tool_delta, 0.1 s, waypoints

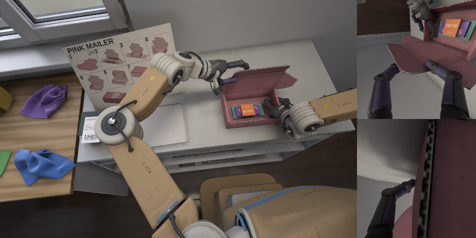R 344 776 415, -3 60 80, -99 10 -12, 3, tips 0 -8 145, 0 12 144. L 168 585 415, 84 51 19, -50 86 -9, 40, tips 0 29 146, 0 -27 146. Base. Camera 1559, -8 91 40, 100 8 0

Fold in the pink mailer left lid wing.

R505500505502496500497t500519490i500475487 L506502500502502519508t500503501i500495501 B500500500
